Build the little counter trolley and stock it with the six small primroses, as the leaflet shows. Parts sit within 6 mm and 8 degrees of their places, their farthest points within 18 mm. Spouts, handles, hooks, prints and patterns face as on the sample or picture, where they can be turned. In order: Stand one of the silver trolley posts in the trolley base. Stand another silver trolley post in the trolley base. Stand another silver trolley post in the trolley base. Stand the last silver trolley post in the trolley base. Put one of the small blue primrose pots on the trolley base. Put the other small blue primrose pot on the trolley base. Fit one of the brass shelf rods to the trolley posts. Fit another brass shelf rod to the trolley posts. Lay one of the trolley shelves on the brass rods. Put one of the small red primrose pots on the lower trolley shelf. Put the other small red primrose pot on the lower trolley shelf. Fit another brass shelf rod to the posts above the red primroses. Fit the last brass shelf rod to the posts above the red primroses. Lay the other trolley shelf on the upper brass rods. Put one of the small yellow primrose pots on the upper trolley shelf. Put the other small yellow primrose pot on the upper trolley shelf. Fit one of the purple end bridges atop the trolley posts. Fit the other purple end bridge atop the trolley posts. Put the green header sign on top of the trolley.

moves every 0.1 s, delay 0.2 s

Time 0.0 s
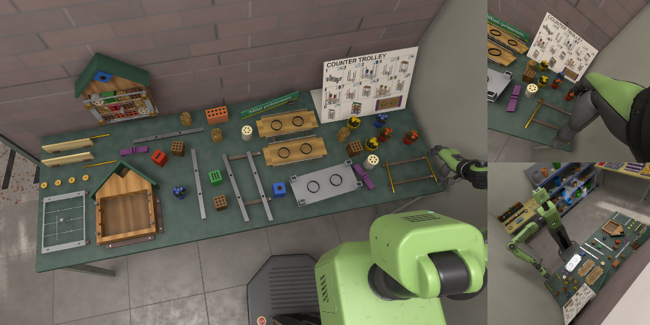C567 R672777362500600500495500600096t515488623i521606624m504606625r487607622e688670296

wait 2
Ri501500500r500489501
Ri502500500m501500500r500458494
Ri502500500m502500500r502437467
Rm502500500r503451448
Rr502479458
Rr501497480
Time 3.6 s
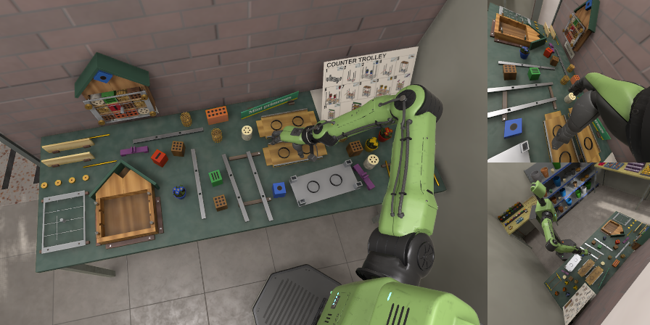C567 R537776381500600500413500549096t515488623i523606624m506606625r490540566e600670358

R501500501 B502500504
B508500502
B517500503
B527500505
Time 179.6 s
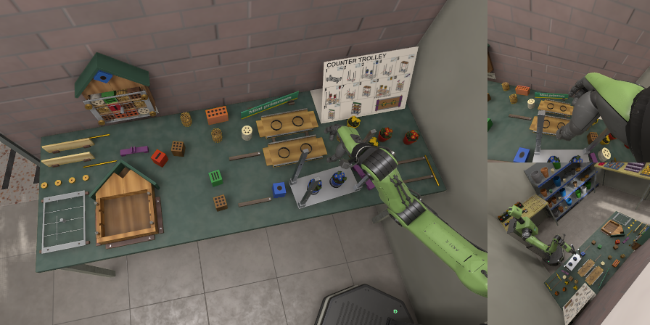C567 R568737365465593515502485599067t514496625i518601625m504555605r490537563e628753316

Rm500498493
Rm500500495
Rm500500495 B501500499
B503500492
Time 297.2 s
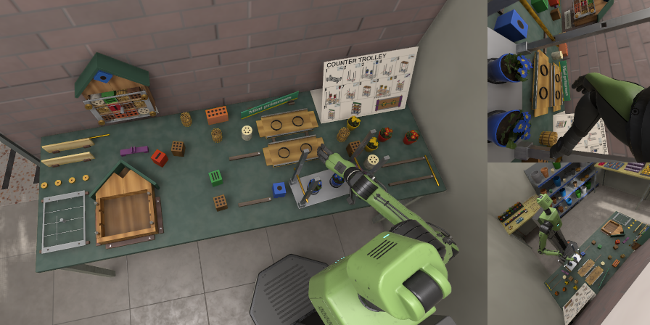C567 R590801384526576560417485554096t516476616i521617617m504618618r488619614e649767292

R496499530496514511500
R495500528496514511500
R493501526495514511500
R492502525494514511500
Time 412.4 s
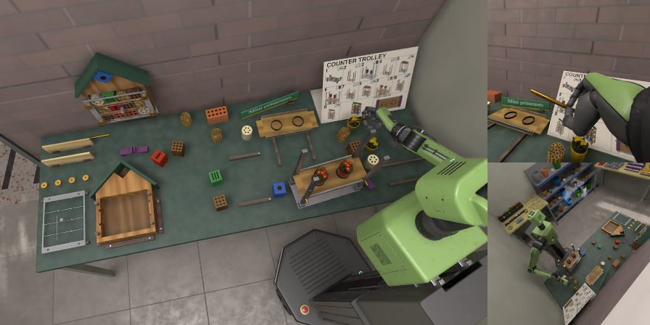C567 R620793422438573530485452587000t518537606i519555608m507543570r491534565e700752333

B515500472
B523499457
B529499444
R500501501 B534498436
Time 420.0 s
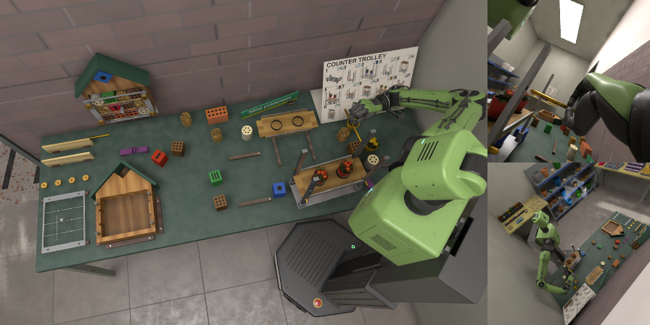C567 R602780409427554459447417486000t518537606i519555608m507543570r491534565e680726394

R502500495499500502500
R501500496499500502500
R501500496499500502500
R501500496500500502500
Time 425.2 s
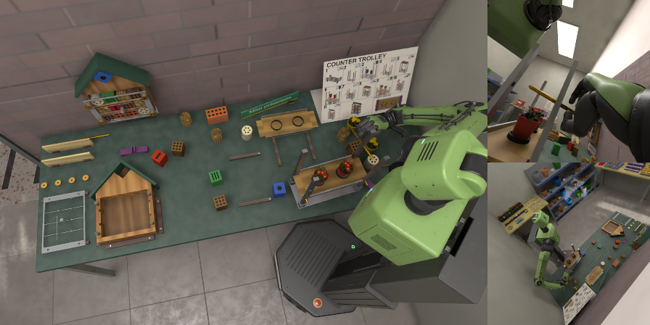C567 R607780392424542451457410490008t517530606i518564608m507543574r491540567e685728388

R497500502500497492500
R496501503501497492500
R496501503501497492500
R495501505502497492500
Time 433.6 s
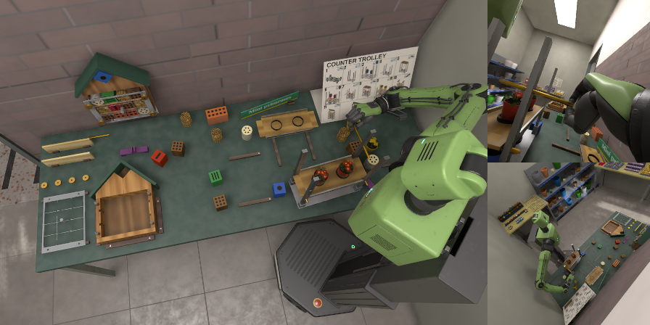C567 R603783405438562452433427491000t517541606i519551607m506543573r490541565e680721397

Rr501495500
Rr500496501
Rr500497503
hold
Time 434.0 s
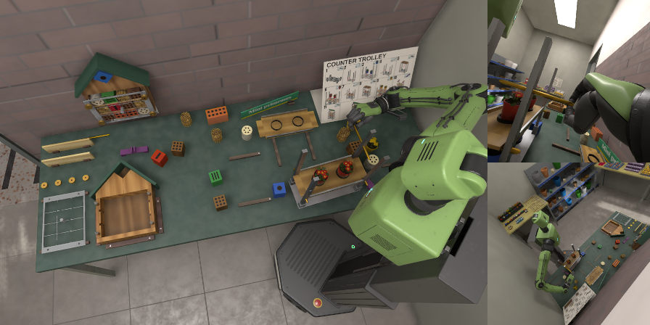C567 R603783405438562452433427491000t517541606i519551607m507543570r490534566e680721397

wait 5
Rt500492500i499505500m500500502r500505500
Rt500488500i498514500
Rm500500502r500505501
Rm500500502r500503499
Rm500500502
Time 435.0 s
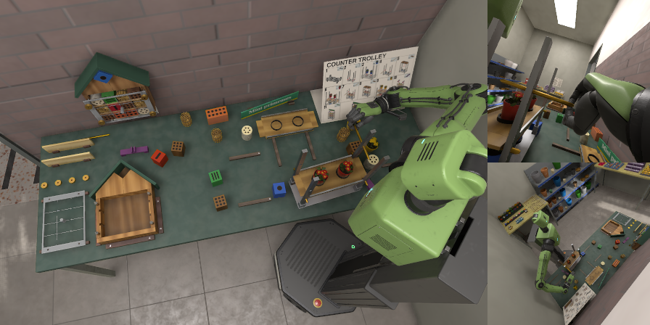C567 R603783405438562452433427491003t517534606i518559607m507543572r490538567e680721397

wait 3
Ri500499500
Rt500501500
hold
hold
R500499500500501502500
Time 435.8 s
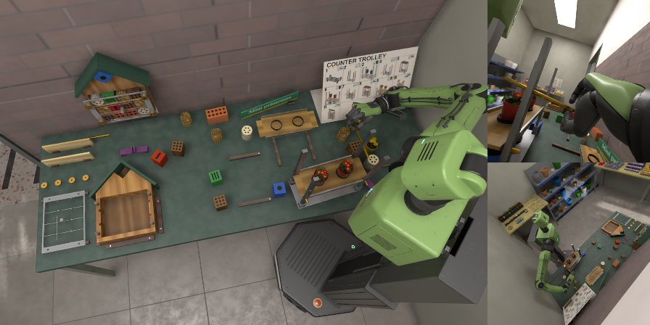C567 R603783405438562452433427491009t517530606i518564608m507543574r490540566e680721397

R501499501499502504500
R502498502499503506500
R503498503498503507500
R503498503498503508500
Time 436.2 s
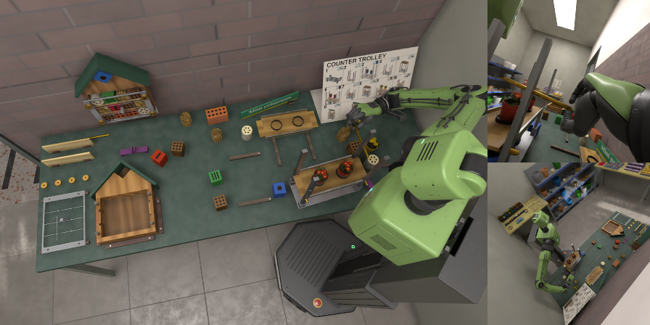C567 R603783405436560453435425492008t517530606i518564608m507543574r490540566e681723395

R502499502498503509500
R502499501498503509500
R502500500498503509500
R502500499498503508500
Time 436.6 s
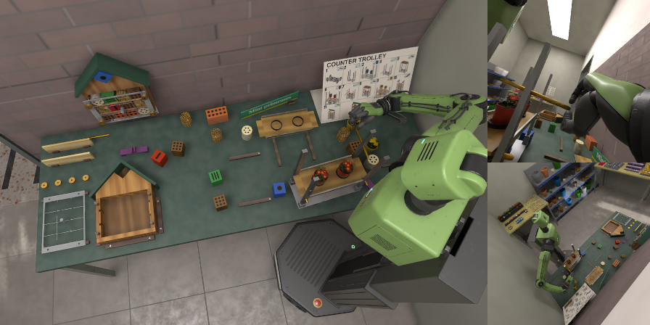C567 R604782407427551455444417497008t517530606i518564608m507543574r490540566e681729391

R502501499498503508500
R502501499498503509500
R501501498498503509500
R501501497498502508500
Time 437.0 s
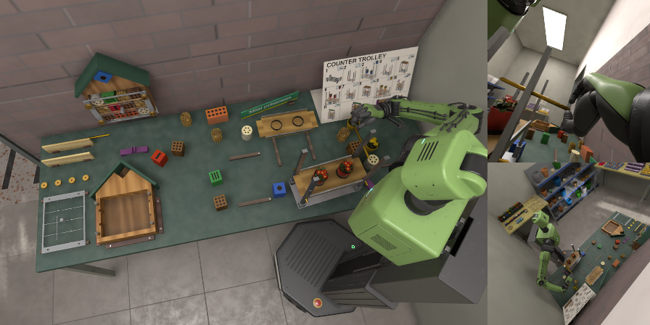C567 R604781407419540457455411502008t517530606i518564608m507543574r490540566e681737386

R501501497498502508500
R500501497499502506500
R499502497499501504500
hold
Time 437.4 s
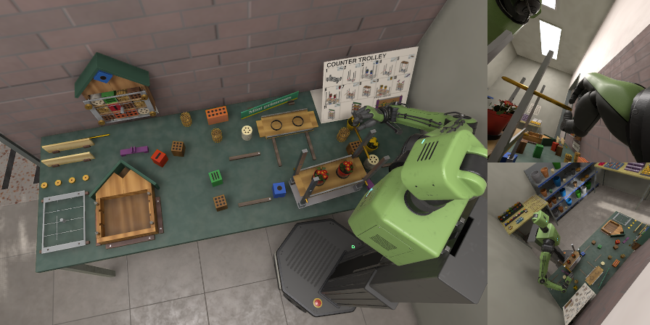C567 R605781406413528459467406506008t517530606i518564608m507543574r490540566e679744382

R500500499
hold
hold
hold
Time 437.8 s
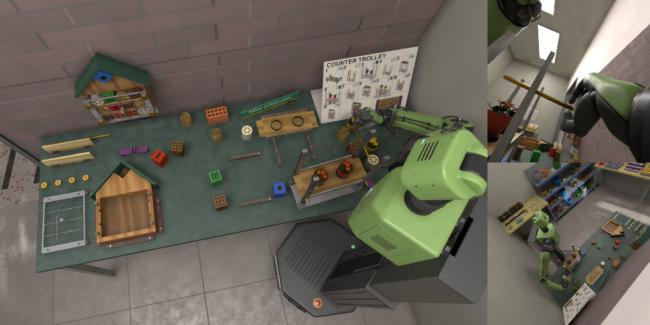C567 R604782405412525460470405507008t517530606i518564608m507543574r490540566e678747380

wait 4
Rt500504500i500495500
hold
Ri500495500
Rt500502500i500495500
Ri500495500
Rt500502500i500495500
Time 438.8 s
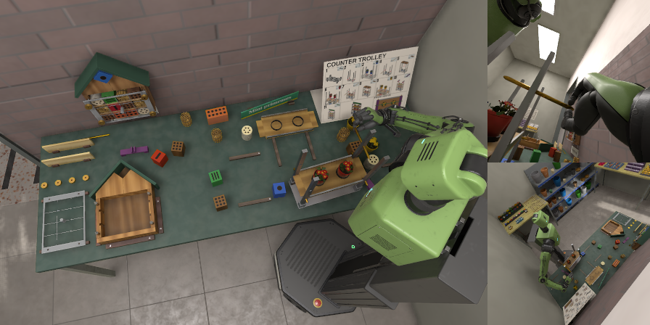C567 R604782405412525460470405507002t517534606i518559608m507543574r490540566e678747380

Rt500501500i501495500
Rt501506496i501493496m500500499r500500499
Rt502514491i503487490m500500497r500500497
Rt503520486i504482485
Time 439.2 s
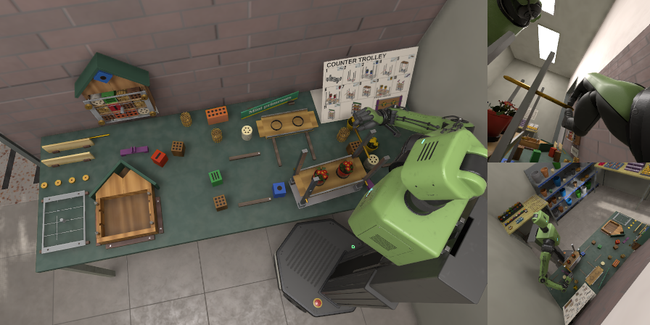C567 R604782405412525460470405507000t517535607i519554609m507543574r490540566e678746380

Rt503519488i504483487m500500497r500500497
Rt503519488i504482487m500500497r500500497
Rt503519489m500500497
Rm500500497r500500497
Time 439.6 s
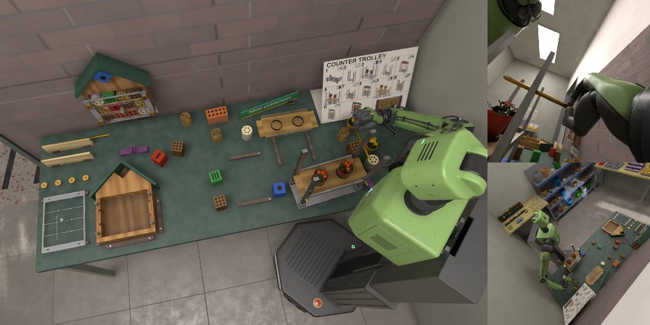C567 R604782405412525460470405507000t518538604i519553607m507543570r490540563e678747380

Rm500500497
Rr500496501
hold
hold
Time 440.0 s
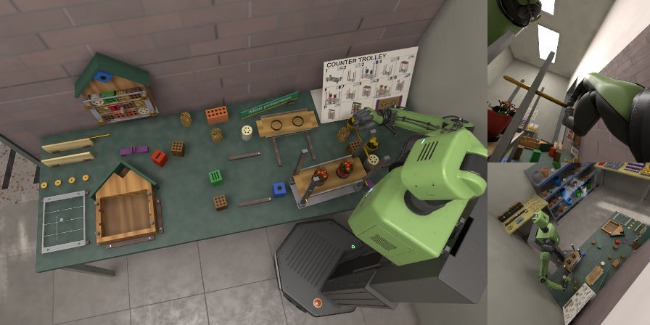C567 R604782405412525460470405507000t518538605i519553607m507544566r491540559e678747380

Rr500499501
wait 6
R500500499502500499500
R500499498503499498500
R500498497503499498500
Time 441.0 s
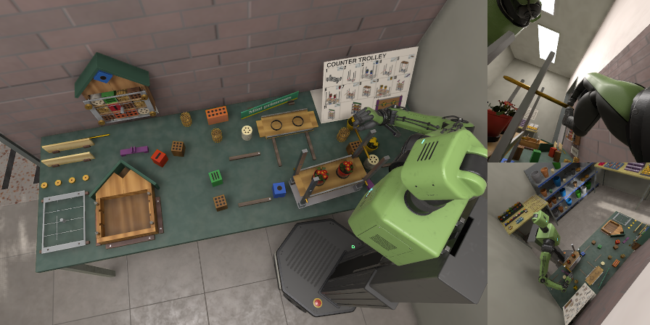C567 R604782405412526460470405506000t518538605i519553607m507544565r491536562e679746380

R500498497503499497500
R499498497504498497500
R499497497504498497500
R500498497504498498500
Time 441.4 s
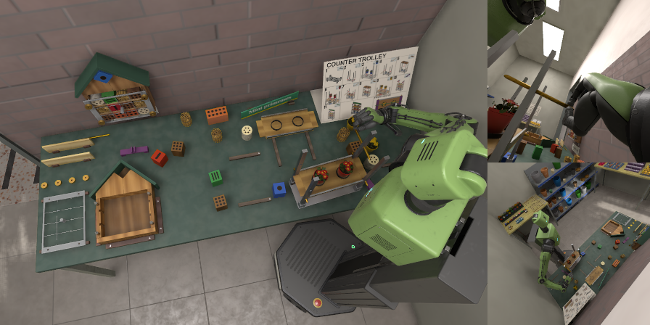C567 R604781404414531460466406501000t518538605i519553607m507544565r491536562e680742382

R500498496503498498500
R499498496503498497500
R499498497504498497500
R499497497504497498500
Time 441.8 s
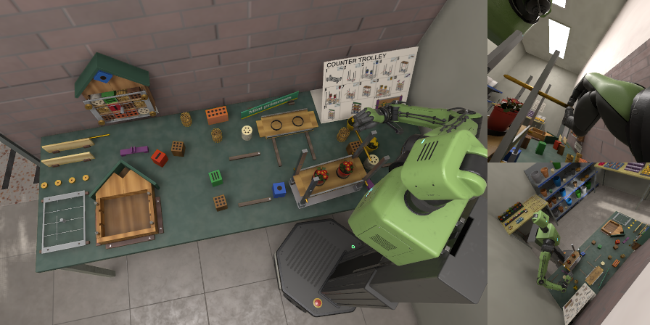C567 R604781402416536459462408495000t518538605i519553607m507544565r491536562e682738384

R500498496503498498500
R501499494501498500500
R502499491500499502500
R503499491500500503500
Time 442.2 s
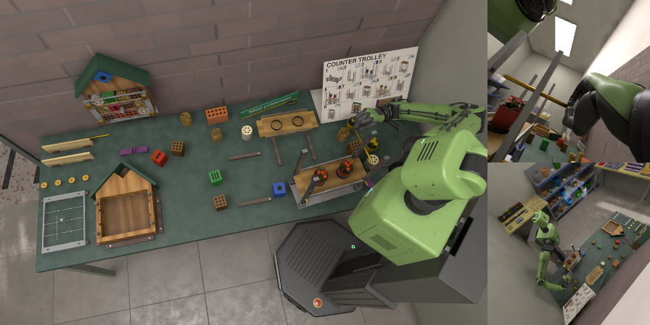C567 R604780401419541458460409490000t518538605i519553607m507544565r491536562e682734386

R503500492499500503500
R501500495499500502500
hold
hold
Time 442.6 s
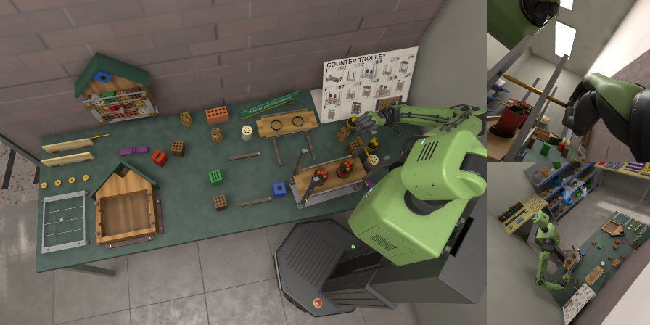C567 R605780398417537457464407491000t518538605i519553607m507544565r491536562e683735384

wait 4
R500500503500501501500
R499500506500502502500
R498500509499502503500
R498500508499502504500
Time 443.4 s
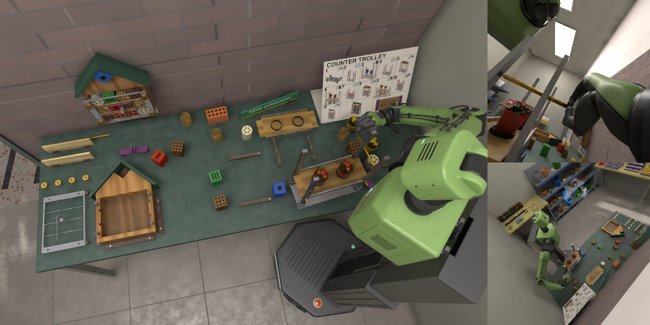C567 R605780398417536458464407491000t518538605i519553607m507544565r491536562e683736384

R500500502499502504500
R502500494499501504500
R503500492499500504500
R503500492499500503500
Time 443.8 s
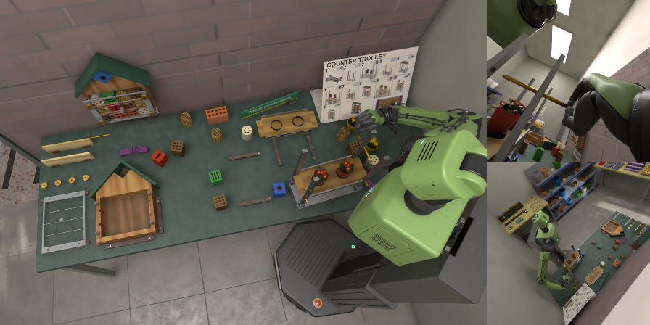C567 R605780400414530460469405494000t518538605i519553607m507544565r491536562e682741382

R501500496499500502500
R500500498
hold
hold
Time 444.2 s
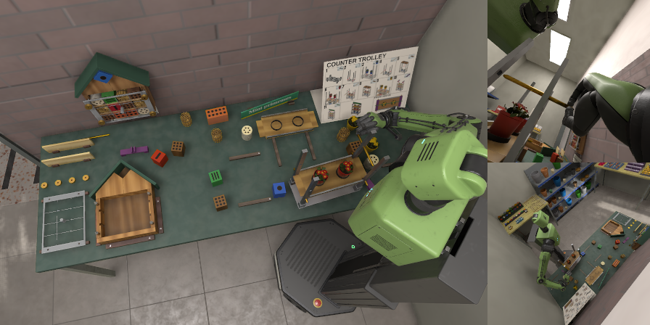C567 R606779398412527460473404495000t518538605i519553607m507544565r491536562e682742380

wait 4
R500500499
R501500498500500501500
R501500497500500502500
R501500497
R501500497500500501500
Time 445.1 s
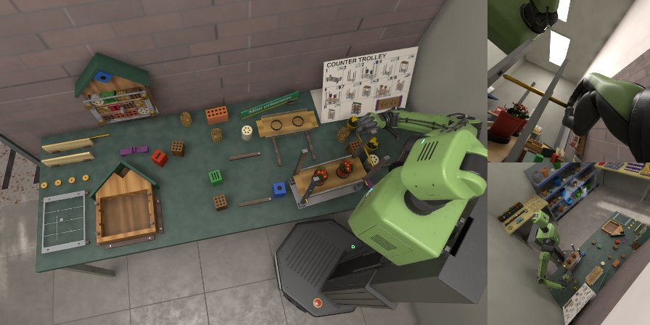C567 R606779397412526459474404495000t518538605i519553607m507544565r491536562e682742380

R501500496499500502500
R501500496
R501500497500500501500
R501500497
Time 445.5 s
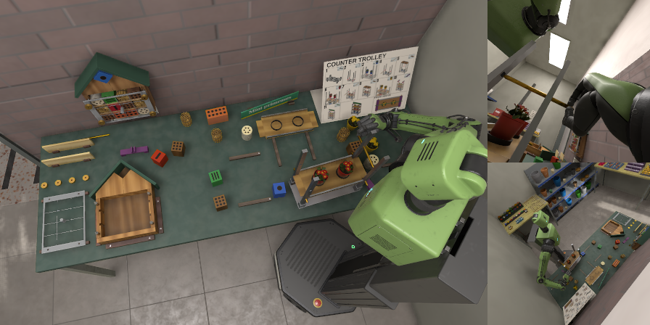C567 R606779396412523459476403496000t518538605i519553607m507544565r491536562e682743379

hold
hold
hold
hold
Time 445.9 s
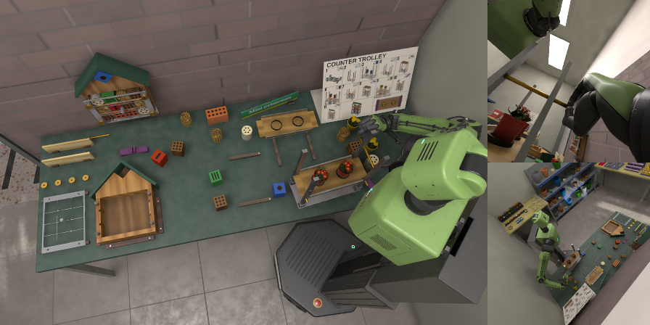C567 R606779395411523459477403496000t518538605i519553607m507544565r491536562e682743378

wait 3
R500499499500500499500
R500499498501499498500
R500499496501499498500
R500500495501499498500
R501500492501499499500
R503500490500499501500
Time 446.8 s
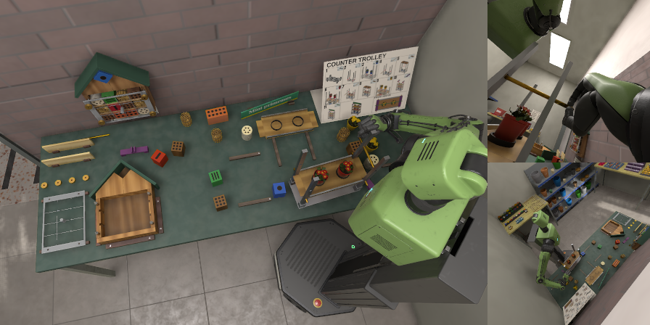C567 R606779394412525459475403495000t518538605i519553607m507544565r491536562e683741379

R503500490
R502500492500500502500
R501500495
hold
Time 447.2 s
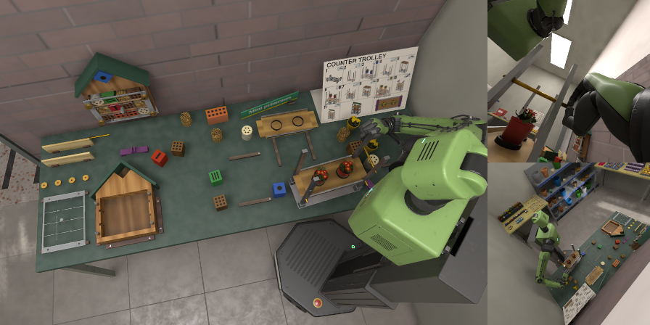C567 R607779391412525459475403494000t518538605i519553607m507544565r491536562e685740378

R500500500500499500500
hold
hold
hold
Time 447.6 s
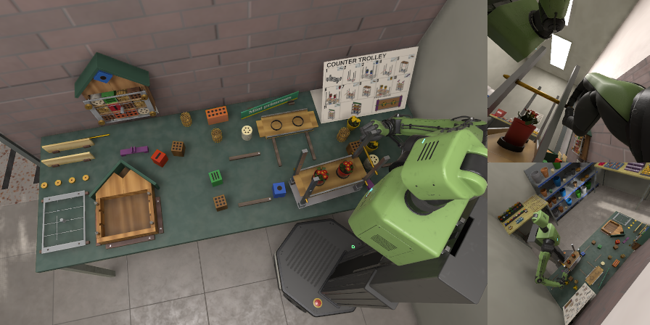C567 R608779389412524459476403494000t518538605i519553607m507544565r491536562e685740377

hold
R500500499500500499500
R499500499501499498500
R499499500501499498500
R499499500
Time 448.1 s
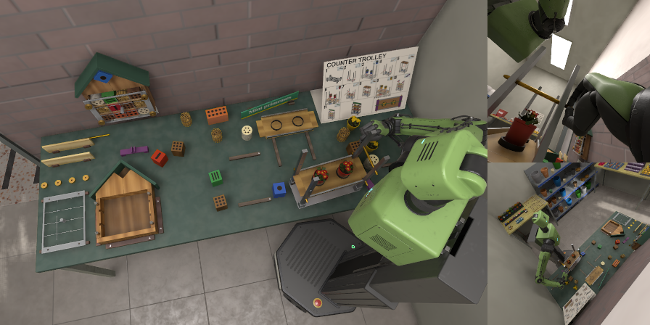C567 R608779389413525458475403494000t518538605i519553607m507544565r491536562e685739378

R500500500501500499500
hold
hold
hold
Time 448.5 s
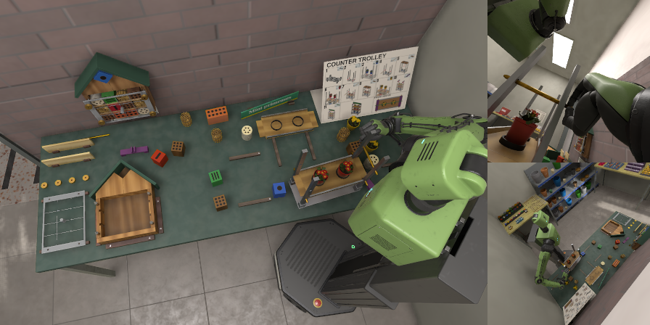C567 R608779389414527458473404493000t518538605i519553607m507544565r491536562e685738379

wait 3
Rt501510495i502490494
Rt501500500i500499500
Rt500499500i500501500
Rt500498499i500502499
Rt500497500i500503499
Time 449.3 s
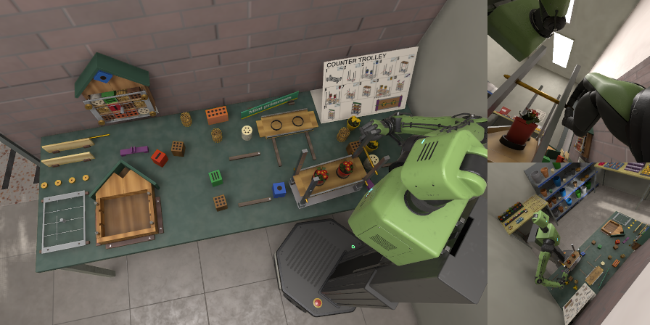C567 R608779389414527458473404493000t518536606i519555608m507544565r491536562e685738379

Rt500494500i499508499m500500502r500501501
Rt500493501i499508500m500500505r500503503
Rt500498501i499505501m500500506
Rm499500506r500503503
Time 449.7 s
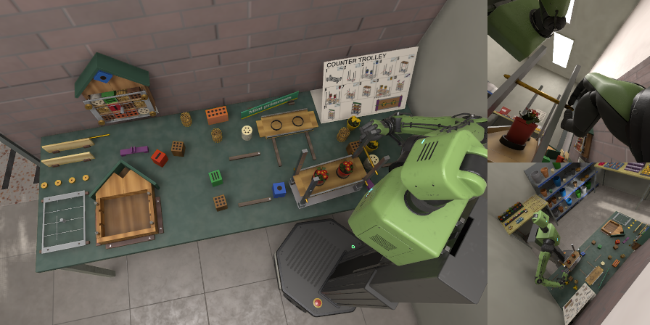C567 R608779389414527458473404493008t518530605i518562607m507543568r491537563e685738379

hold
hold
hold
hold
hold
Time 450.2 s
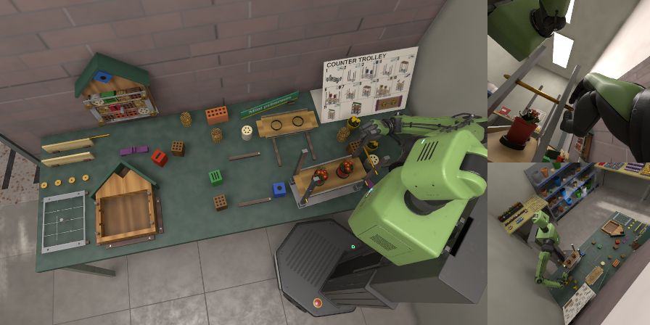C567 R608779389414527458473404493008t518531606i518564608m506543574r491540566e685738379

Rm500500501
hold
hold
R499499500499499500500
R499498501
R499499502
R499500501
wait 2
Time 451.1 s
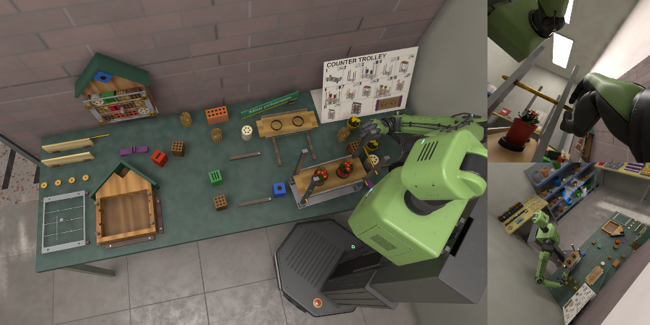C567 R607779390414527457473404493008t518531606i518564608m506543574r491540566e685738379

Rt499504500i500496500
Rt500505500i501495500
Rt500504500i501495500
Ri501495500
Rt500497500i500495500
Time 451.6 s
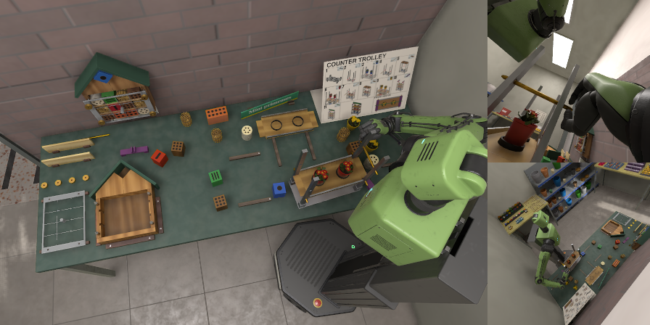C567 R607779390414527457473404493002t518534606i518560608m506543574r491540566e685738379

Rt500496500i500495500
Ri500495500
Rt500503499i500498499
Rt501511496i502492495m500501498r499501498
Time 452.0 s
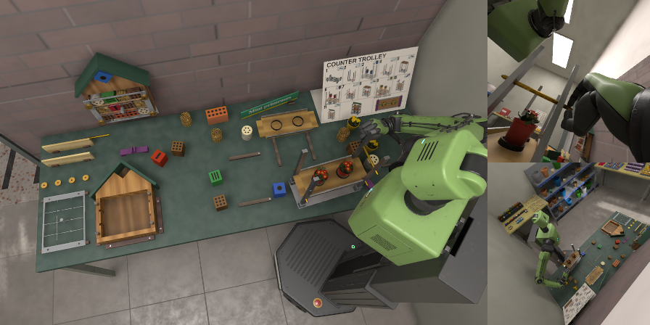C567 R607779390414527457473404493002t518532607i519555608m506543574r491540566e685738379

R500500500t502518491i503486489m500500497r500500497
Rt503521488i504482486m500500497r500500497
Rt502519488m500500497r500500497
Rt503520488i504482487m500500497r500500497
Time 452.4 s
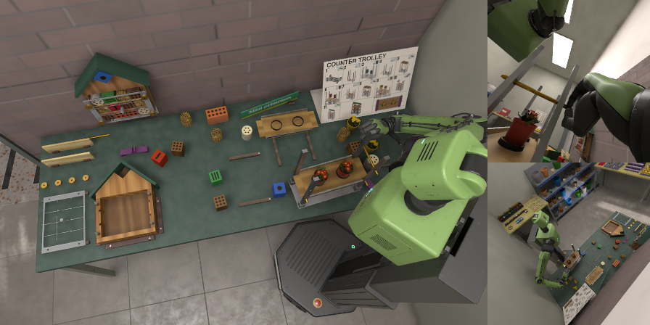C567 R607779390414527457473404493000t518536605i520552607m506543572r490540564e685738379

Rm500500497r500500497
Rm500500497r500500497
Rr500496500
hold
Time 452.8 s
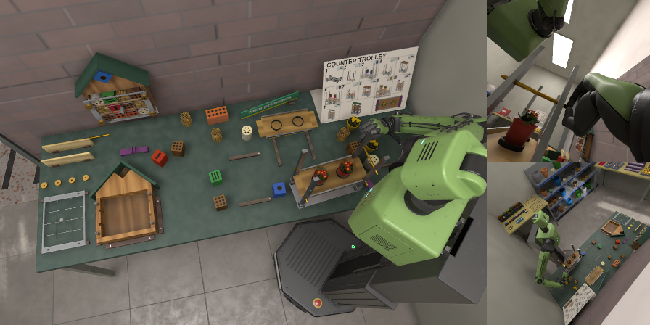C567 R607779390414527457473404493000t518537605i519552607m506543568r490540560e685738379

Rm500500499
hold
hold
hold
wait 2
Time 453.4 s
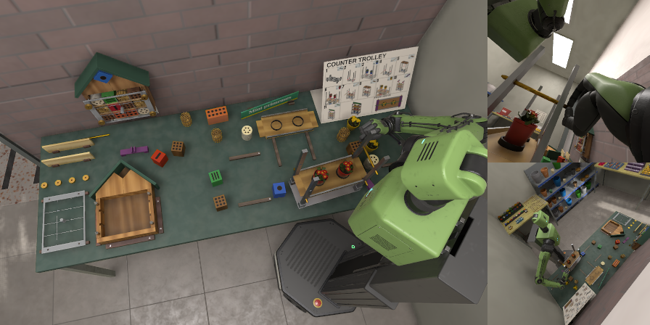C567 R607779390414527457473404493000t518537605i519552607m506544566r490536560e685738379

hold
hold
R500500499
R500500498
R500500498499500501500
R501500498
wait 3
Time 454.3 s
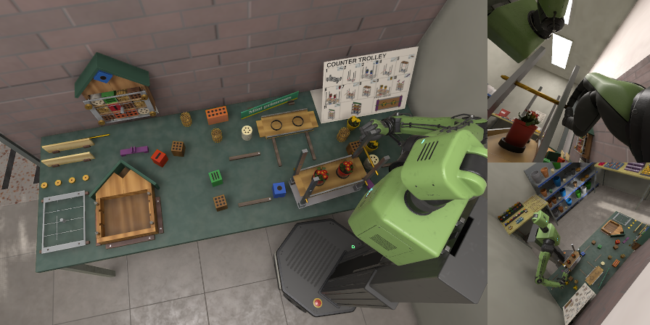C567 R608779389414526457474404494000t518537605i519552607m506544566r490536560e685739378

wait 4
Rt501510495i502490494
Rt500499500i500499500
Rt500499500i500501500
Rt500498500i499502499
Rt500497501i499503499
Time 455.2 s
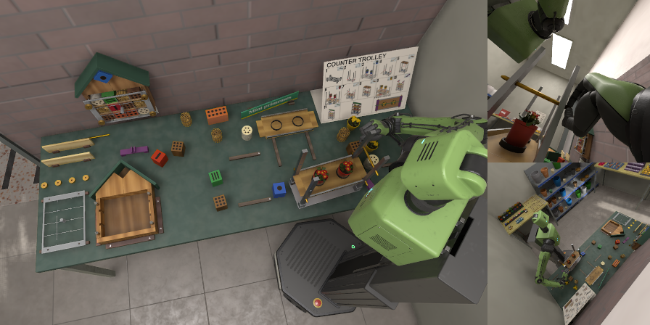C567 R608779389414526457474404494000t518535606i519554608m506544566r490536560e685739378

Rt500493500i499509499m500500502r500501502
Rt500493500i499509500m500499503r500502503
Rt500497500m500498504r500502504
R498500504500500499500t500502500i500502501m500500506r500502503
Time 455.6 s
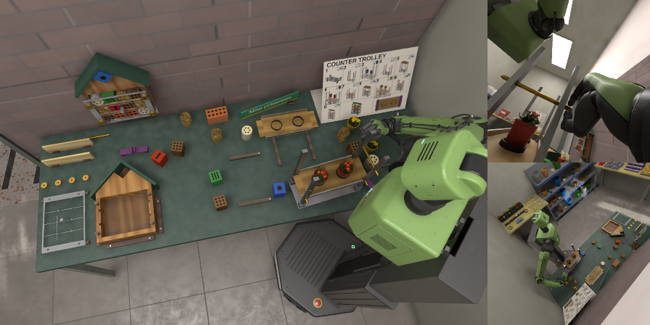C567 R608779389414526457474404494007t518530606i518560607m506543567r490537561e685739378

R496500510501500497500r500502502
R493500517502500496500
R491500521502500494500r500501501
R484501525502502491500
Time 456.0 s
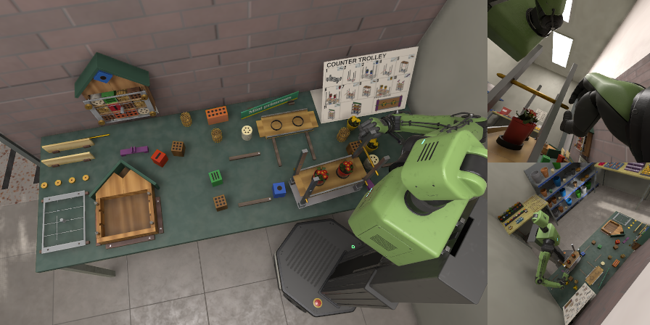C567 R606779393415529457471405493008t518530606i518564608m506543573r490540565e684738381

R477504528502505488500
R472506528502508487500
R469508528502511487500
R469509528502512487500
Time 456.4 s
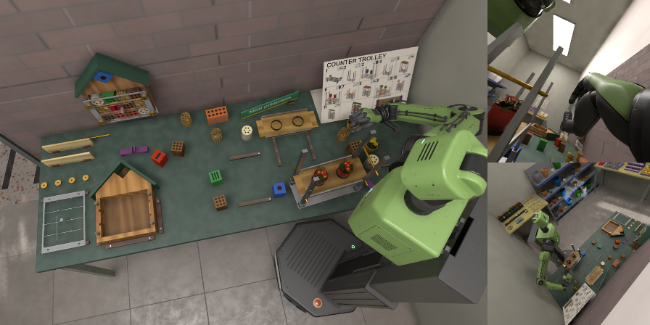C567 R598781405418544463455411493008t518531606i518564608m506543574r490540566e681736387

R471508528502513487500
R473507528502514488500
R475507528502514489500
R478506528502515489500
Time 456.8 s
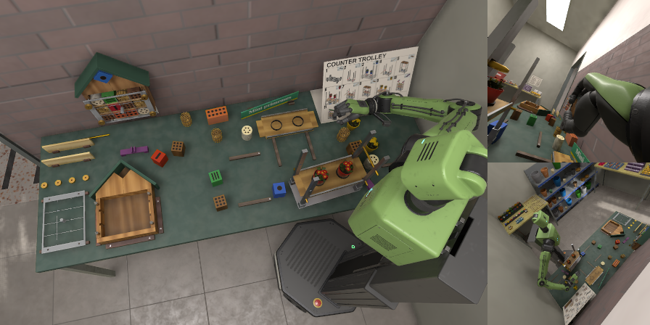C567 R586784418423560479439421501008t518531606i518564608m506543574r490540566e679734391

R480505529502515489500
R483503528503515490500
R485502528503515490500
R488501528503516490500
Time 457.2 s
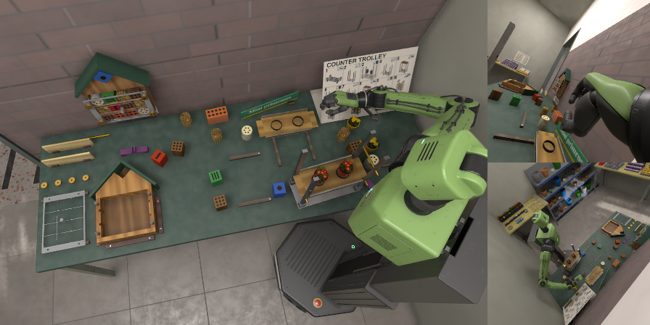C567 R578787431430572496429431513008t518531606i518564608m506543574r490540566e677733393

R491500527503516491500
R493499526502516491500
R496498524502515492500
R498498515502509495500
